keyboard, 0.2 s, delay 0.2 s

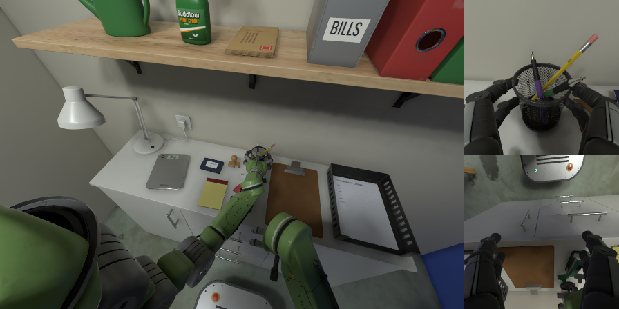R 140 619 166, 11 97 21, -95 4 30, 126, tips 18 -74 147, 18 74 147, -18 74 147, -18 -74 147. L 133 664 580, 22 34 91, 97 0 -24, 76, tips 18 47 147, 18 -45 145, -18 -45 145, -18 46 146. Camera 729, 0 74 67, 100 0 0

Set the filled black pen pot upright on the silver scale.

L> r3 x19 thumb 0 -2 -1 index 0 2 0 middle 0 2 0 ring 0 -2 -1
